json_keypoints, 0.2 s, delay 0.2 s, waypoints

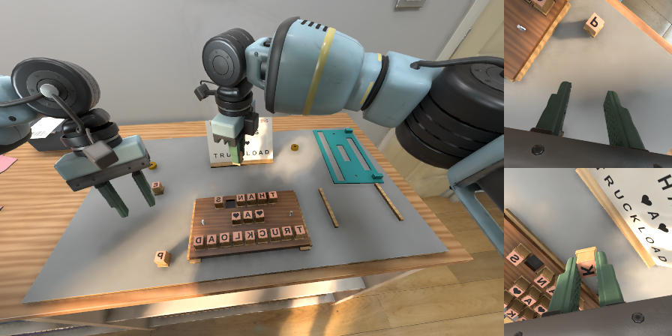R 546 34 921, 0 1 -100, 94 -35 0, 17. L 410 222 918, -26 -14 -95, -49 87 1, 37. Base. Head 0 47. Camera 220 0 1223, 68 0 -73, 0 -100 0
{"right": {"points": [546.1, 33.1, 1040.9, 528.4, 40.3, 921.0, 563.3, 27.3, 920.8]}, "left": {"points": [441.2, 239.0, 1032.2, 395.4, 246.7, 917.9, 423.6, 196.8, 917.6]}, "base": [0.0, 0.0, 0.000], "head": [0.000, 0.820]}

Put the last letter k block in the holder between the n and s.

{"right": {"points": [475.5, 45.1, 1037.8, 465.4, 45.9, 917.8, 485.7, 45.8, 917.8]}, "left": {"points": [494.8, 266.8, 1034.4, 458.9, 257.3, 916.8, 512.9, 237.9, 915.9]}, "base": [-0.1, 0.0, 0.000], "head": [-0.002, 0.820]}
